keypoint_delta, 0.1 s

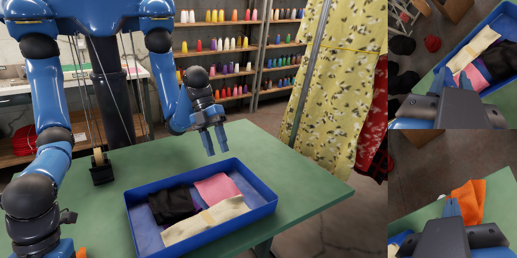R -273 485 183, 5 93 -37, -99 0 -15, 2. L 64 353 506, 27 77 -58, -79 52 33, 36. Base. Camera 548, 0 49 87, 100 1 0

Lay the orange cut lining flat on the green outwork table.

R497483516507494490498494488 L500500500500500501500500501 B500500500
